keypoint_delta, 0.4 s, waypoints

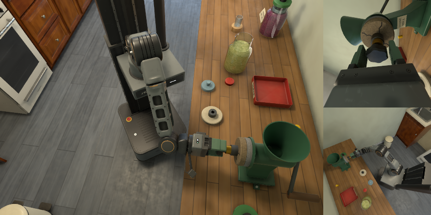R 175 714 273, 99 -1 -16, 2 100 6, 55. Base. Camera 890, -4 84 54, 100 5 0

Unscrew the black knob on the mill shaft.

R500500500496528473504471526 B500500500
